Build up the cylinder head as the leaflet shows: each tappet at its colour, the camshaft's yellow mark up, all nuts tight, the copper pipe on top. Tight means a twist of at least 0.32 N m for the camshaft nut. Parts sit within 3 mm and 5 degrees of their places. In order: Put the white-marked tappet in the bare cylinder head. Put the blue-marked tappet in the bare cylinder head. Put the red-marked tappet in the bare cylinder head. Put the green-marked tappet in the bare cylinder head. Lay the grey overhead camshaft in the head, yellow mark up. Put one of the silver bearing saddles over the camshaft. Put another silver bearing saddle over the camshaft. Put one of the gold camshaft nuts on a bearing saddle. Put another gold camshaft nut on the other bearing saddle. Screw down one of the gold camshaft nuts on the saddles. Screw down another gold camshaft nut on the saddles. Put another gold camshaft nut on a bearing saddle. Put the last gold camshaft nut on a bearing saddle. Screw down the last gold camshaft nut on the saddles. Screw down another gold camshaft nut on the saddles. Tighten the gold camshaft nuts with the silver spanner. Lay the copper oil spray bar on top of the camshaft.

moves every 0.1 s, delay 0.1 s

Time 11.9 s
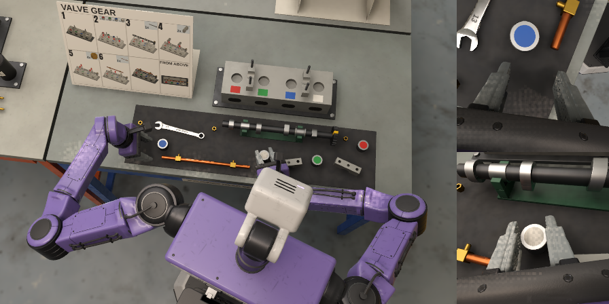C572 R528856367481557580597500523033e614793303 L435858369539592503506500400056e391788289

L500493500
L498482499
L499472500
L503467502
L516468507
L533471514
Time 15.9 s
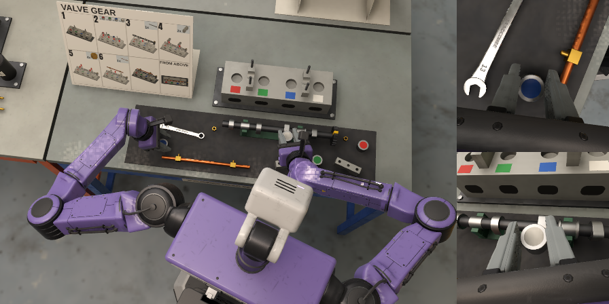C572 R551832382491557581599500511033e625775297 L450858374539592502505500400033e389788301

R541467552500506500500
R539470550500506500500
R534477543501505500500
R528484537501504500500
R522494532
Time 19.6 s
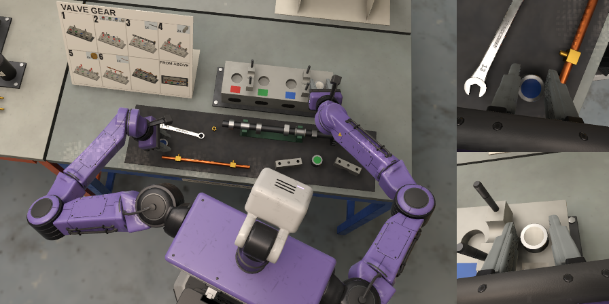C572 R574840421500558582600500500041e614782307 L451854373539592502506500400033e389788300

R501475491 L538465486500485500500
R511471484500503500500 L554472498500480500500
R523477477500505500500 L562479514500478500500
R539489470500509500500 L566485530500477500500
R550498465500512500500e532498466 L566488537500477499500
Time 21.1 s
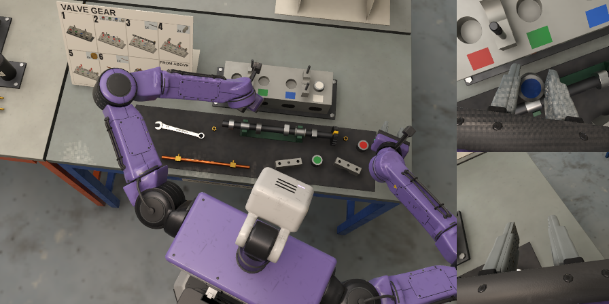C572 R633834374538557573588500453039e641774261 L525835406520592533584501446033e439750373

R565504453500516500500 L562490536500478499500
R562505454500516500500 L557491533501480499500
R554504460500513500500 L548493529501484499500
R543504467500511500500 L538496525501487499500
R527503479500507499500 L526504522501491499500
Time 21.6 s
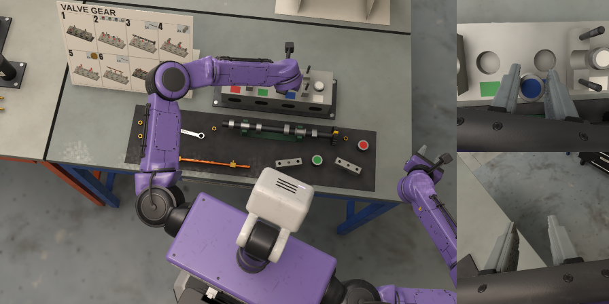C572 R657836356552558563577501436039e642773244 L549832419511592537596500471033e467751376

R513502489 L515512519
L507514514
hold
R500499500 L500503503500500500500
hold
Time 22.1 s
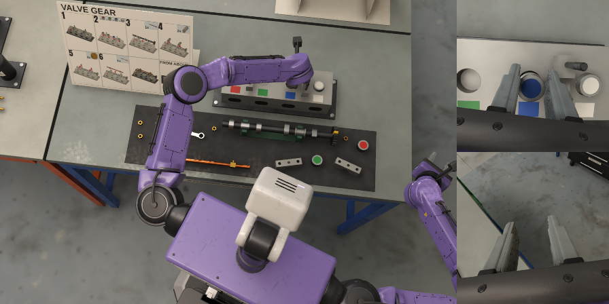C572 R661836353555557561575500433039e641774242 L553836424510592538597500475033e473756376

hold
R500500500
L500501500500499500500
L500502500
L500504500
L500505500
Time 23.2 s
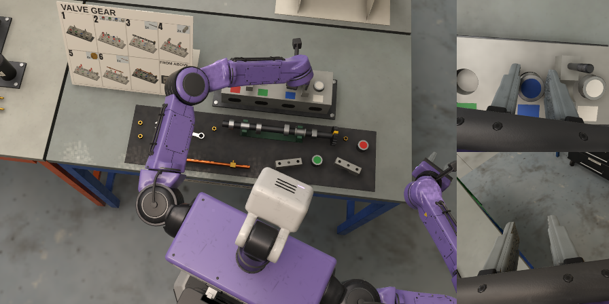C572 R661836353555557561575500433039e641773242 L553839424509592538597500476033e474758376

L500505500
L500506500
L500506500
hold
L500502500
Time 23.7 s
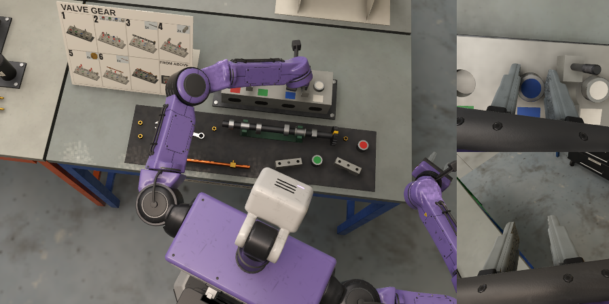C572 R661836353555557561575500433039e641773242 L553841424509592538597500476033e475759376

hold
hold
L500500500500500500510
L500498499500500500506
L500487498
L500474496
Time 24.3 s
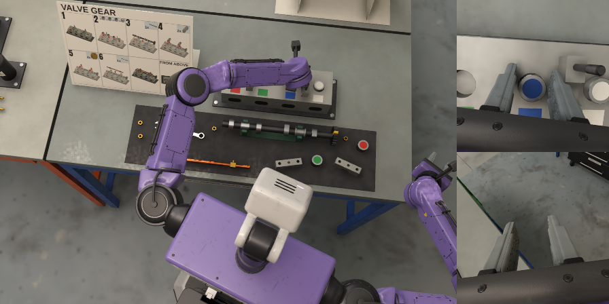C572 R661836353555557561575500433039e641774242 L553841424509592538597500476039e475758376

L500462493
L501457487500501500500
L503451478501501499500
L507446469502503499500
L516447460505505498500
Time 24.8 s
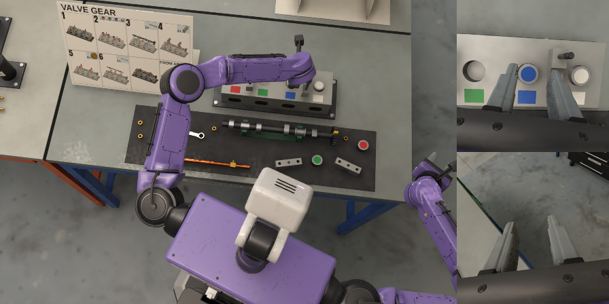C572 R661836353555557561575500433039e641774242 L553824419510592539597499475039e470747374

L525455453507508497500
L538478451510511495500
L549501453512513493500
L556522458514515492500
L558532461514515492504
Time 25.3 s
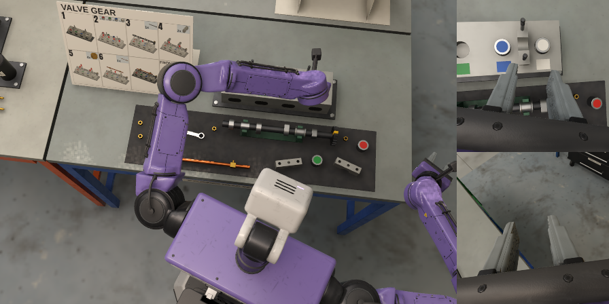C572 R661836353555557561575500433039e641774242 L569813398525583550591497460039e476741370

L558538463514516492500
L557538463514516491503
L557538462514516491500
L557538462515516491503
L556538463515515491500
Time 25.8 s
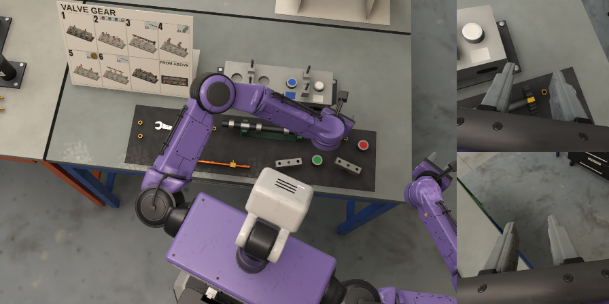C572 R661836353555557561575500433039e641773242 L594829382546568557580497439049e497751365

L553537465514515491507
L541533476510511493500
L527528488507508496500
L513518498
hold
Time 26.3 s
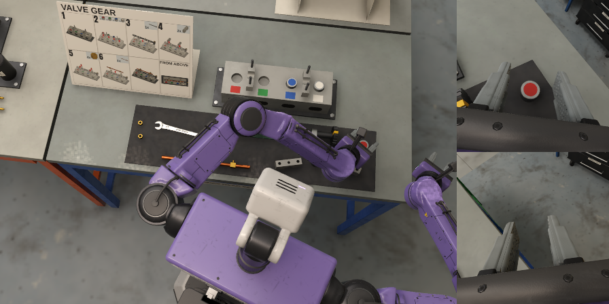C572 R661836353555557561575500433039e641773242 L610843372560555558569501428056e510765358

hold
L500500500500500499500
L500500500
hold
hold
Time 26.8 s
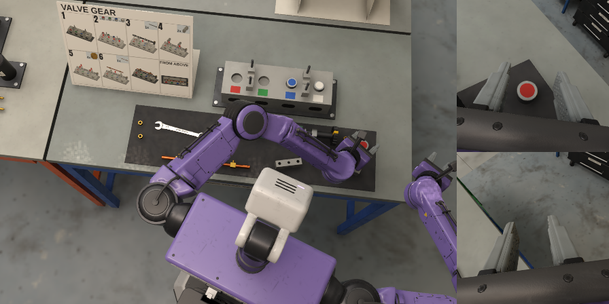C572 R661836353555557561575500433039e641774242 L610843372561555558569500428056e510766358

hold
hold
hold
L499500501
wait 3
L501511501
L503521502
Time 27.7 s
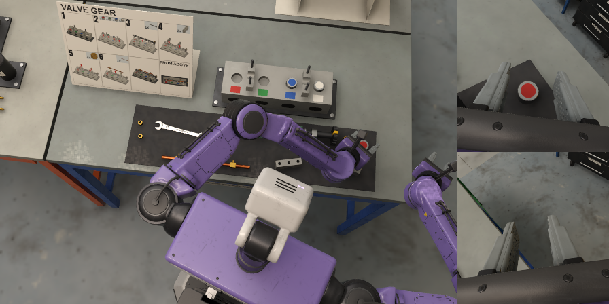C572 R661836353555557561575500433039e641773242 L610844373561554558569500428056e510766358

L504528503500501500500
L503526503
L502521503
L502518502500500500487
L501512502
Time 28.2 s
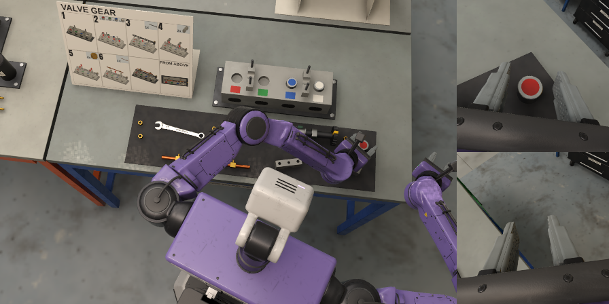C572 R661836353555557561575500433039e641773242 L612855374561554557568500427051e512775356

L501507501
hold
hold
hold
L499500500500500500460
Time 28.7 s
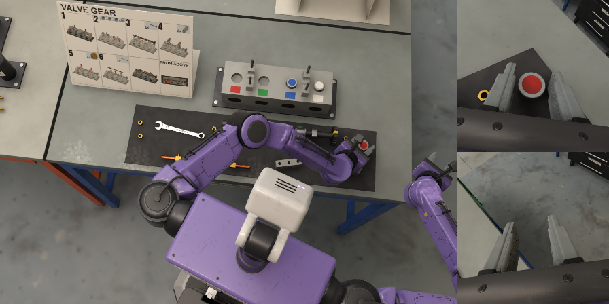C572 R661836353555557561575500433039e641773242 L612856374561554558569500427041e512777356

L499500500500500500460
L499500500500500500490
L500500500500500500490
L500500500500500500490
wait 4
L498485501
L494470503500499500500
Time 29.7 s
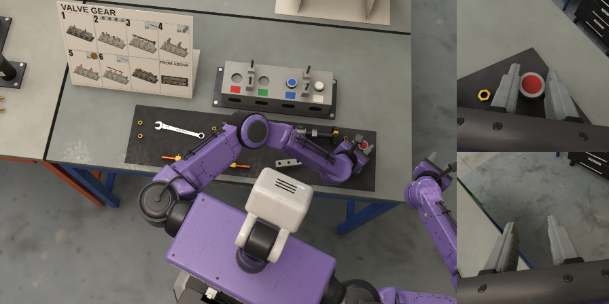C572 R661836353555557561575500433039e641774242 L612856374561555557568500427034e512776356

L482453510500497500500
L469449516500495500500
L454451524500493500500
L444459529500491500500
L437468533500490500500
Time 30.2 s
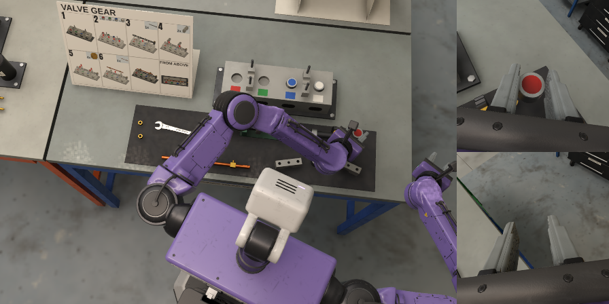C572 R661836353555557561575500433039e641774242 L598836381557554562573500432034e500758365

L434474534500489501500
L433477535500489501500
L432478535500489501500
L432479535500489500500e448475507
L432479535500489500500
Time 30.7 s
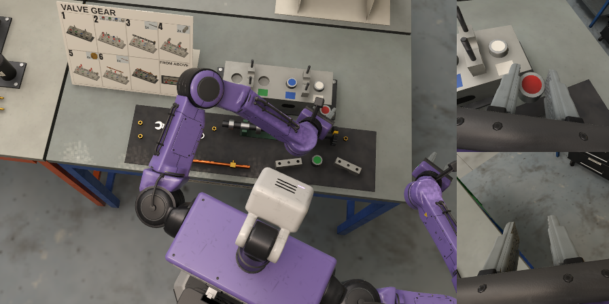C572 R661836353555557561575500433039e641774242 L570826396547555569583500444034e478746372

L432479535500488500500
L432479535500488501500
L431479535500489501500
L431479534500489500500
L431479534501489500500
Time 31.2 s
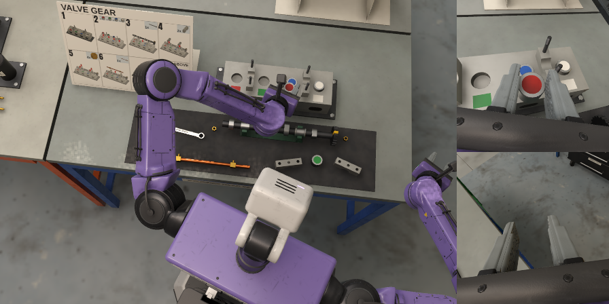C572 R661836353555557561575500433039e641774242 L539816413534555576591500459034e453739371

L433480533501489500500e445494485
L440483530500490501500
L448488526500491501500
L457495521500492500500
L463503518500494500500
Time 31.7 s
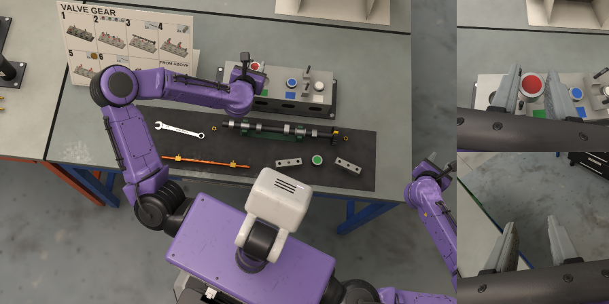C572 R661836353555557561575500433039e641774242 L516810425524554580596500472034e433738365

L471513515500495500500
L477522512
L485530507500497500500
L492534504
L497536501
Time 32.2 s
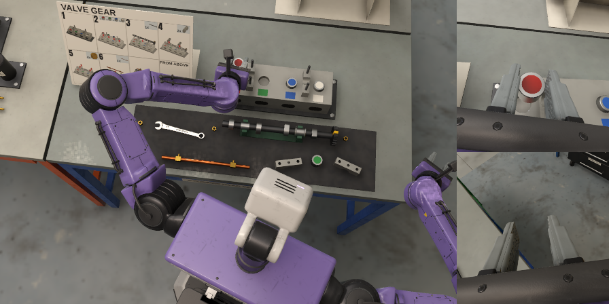C572 R661836353555557561575500433039e641774242 L508821429520555581597500476034e429744366

L499536500
L500534499
L500529499
L500519499
hold
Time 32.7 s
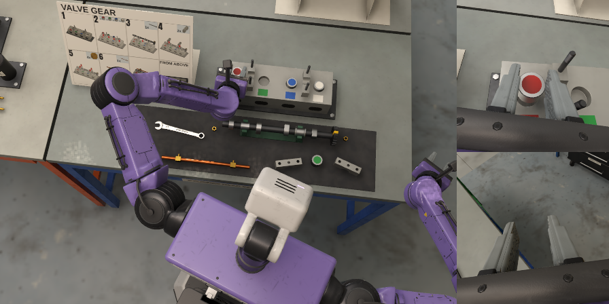C572 R661836353555557561575500433039e641774242 L508834429520555581597500476034e433750371

hold
hold
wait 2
L500501501
L500502501
L500504501501500501500
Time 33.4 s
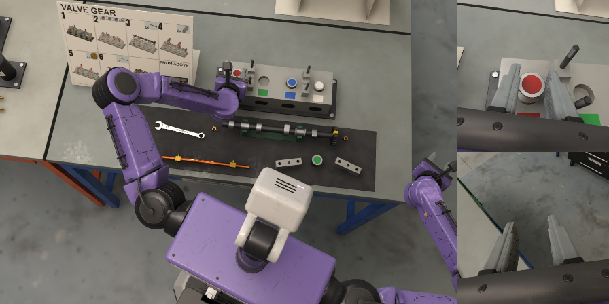C572 R661836353555557561575500433039e641774242 L508834429520555581597500476034e433750371

L500505500
L500505500
L500505500
L500506500
L500506499
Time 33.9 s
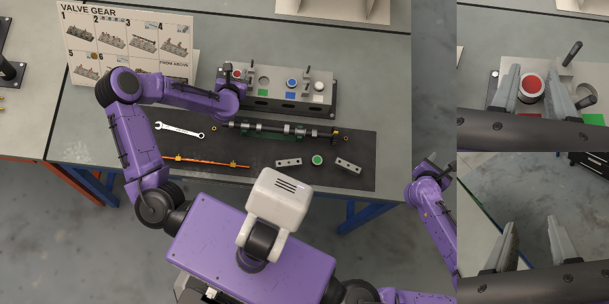C572 R661836353555557561575500433039e641774242 L508836429520554582597501476034e435751372

L500506499
L500498501
L500496501
hold
hold
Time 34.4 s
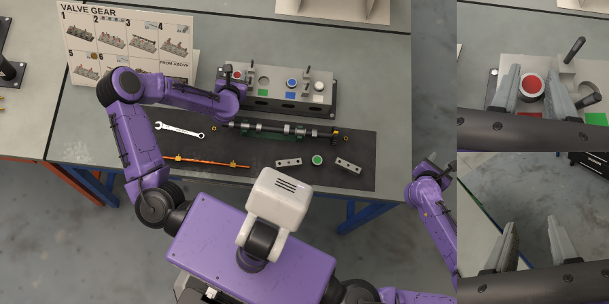C572 R661836353555557561575500433039e641774242 L508837429520554582597501476034e435752372

hold
hold
L500495500
L500491500
L500491499
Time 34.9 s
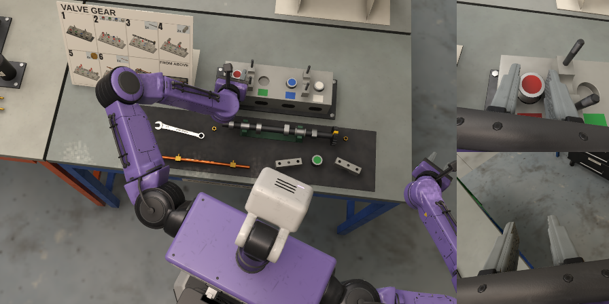C572 R661836353555557561575500433039e641774242 L508835429520554582597501476034e434751371

hold
hold
hold
hold
L499501501499500499500
L499502500
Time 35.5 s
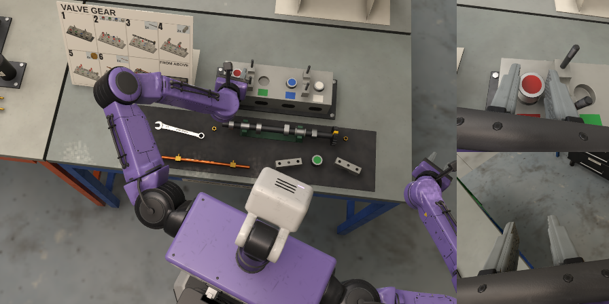C572 R661836353555557561575500433039e641774242 L508834429520554581597500476034e434750371

L499504500
L500505500
L500506500
L500506500
L500506499
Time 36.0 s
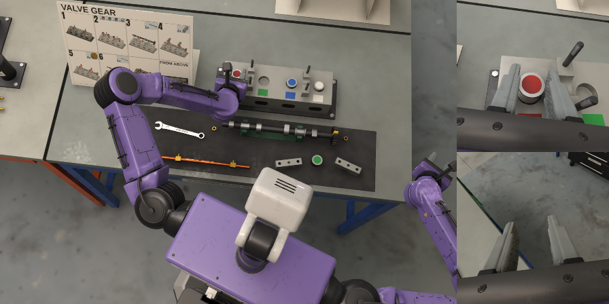C572 R661836353555557561575500433039e641774242 L508836429520555581597500476034e434752371

L500505500
L500506500
L500506500
L500506500
L500505500
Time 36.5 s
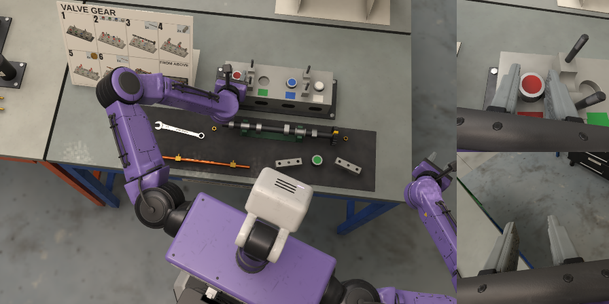C572 R661836353555557561575500433039e641774242 L508839429520555581597500476034e435753372

L500503500
hold
hold
L500500500500500500510
L500498499500500500506
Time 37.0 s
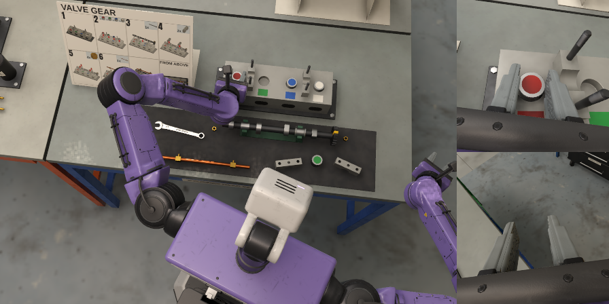C572 R661836353555557561575500433039e641774242 L507840429520555581597500476043e435753372

L499487496
L498474492
L499461489
L502453488
L508443488
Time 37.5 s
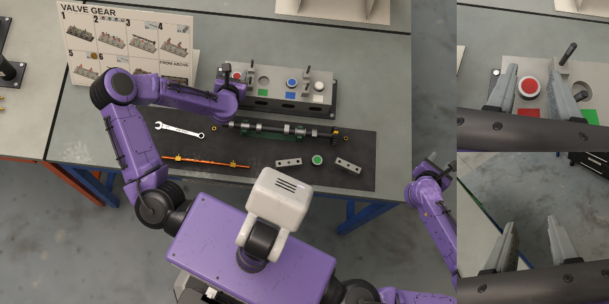C572 R661836353555557561575500433039e641774242 L507829426520554581597500476040e430748369

L514436485
L525439476500499500500
L536449465499498500500e526463493
L546471454499497501500
L552489448499497501500
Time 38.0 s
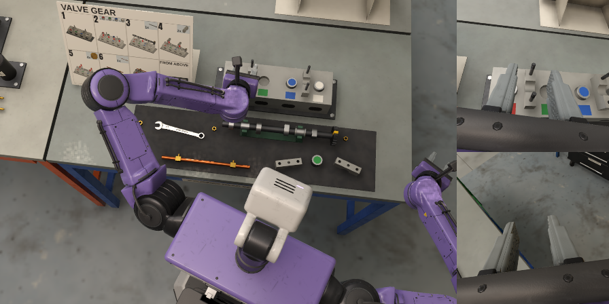C572 R661836353555557561575500433039e641773242 L520805412519555581598500478040e435734364

L555505445499497501500
L556512445499497500504
L555514445499497500500
L555515445499497500503
L555515445499497500500
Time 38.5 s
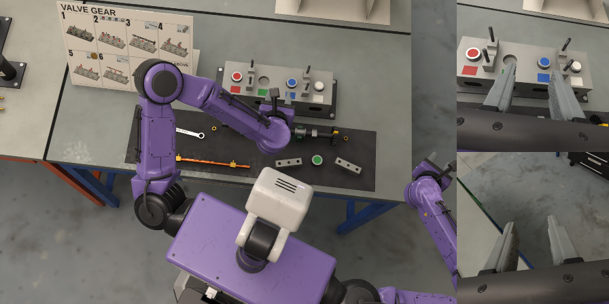C572 R661836353555557561575500433039e641773242 L544810388514556582599500483047e468729365

L555515445499497500500
L554516445499497500500e573513477
L553519447499498500505e569517472
L548528451499498499500
L541538458500499499504
